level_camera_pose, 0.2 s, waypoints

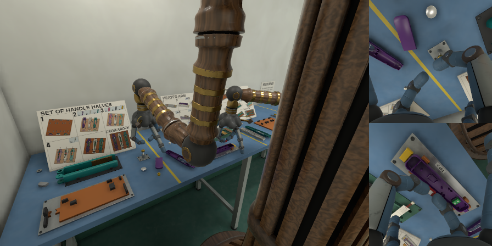R 247 470 854, -3 100 5, -84 0 -54, 13, tips 0 -16 163, 122 0 175, 0 17 164, -121 0 174. L -190 430 757, 1 100 0, -72 0 -69, 18, tips 0 19 163, 146 0 157, 0 -19 163, -142 0 161. Base. Camera 1339, 1 39 92, 100 -2 0
R562618464497600505416500446013t500500500i500500500m500500500r500500500 L452608439501600500428500431018t500500500i500500500m500500500r500500500 B500500500

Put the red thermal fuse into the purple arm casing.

R561620463496600506416500446000t500503497m500494496r499500500 L452608439501600500428501431018r496500496
